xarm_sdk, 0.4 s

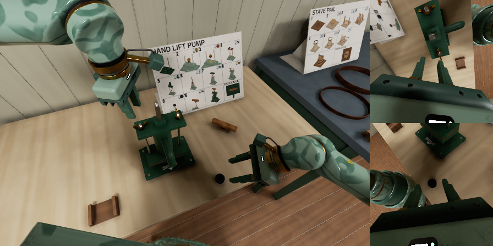R 371 -110 85, -2 67 -74, 100 3 0, 54. L 412 187 277, 8 -3 -100, -100 3 -8, 31. Base. Head 9 52. Camera 149 11 584, 61 10 -79, 16 -99 0
right.set_servo_cartesian([370.9, -109.7, 84.8, -179.7, -42.3, 91.7])
right.set_gripper_position(417)
left.set_servo_cartesian([412.5, 186.7, 276.8, -175.1, -1.6, -91.7])
left.set_gripper_position(239)
base.move(0.0, 0.0, 0.0)
head.move(9.0, 52.0)

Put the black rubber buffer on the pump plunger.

right.set_servo_cartesian([365.2, -109.6, 80.4, -179.7, -42.2, 91.7])
left.set_servo_cartesian([470.0, 237.3, 288.8, -159.8, -4.2, -92.5])
left.set_gripper_position(385)
base.move(0.1, 0.1, 0.0)
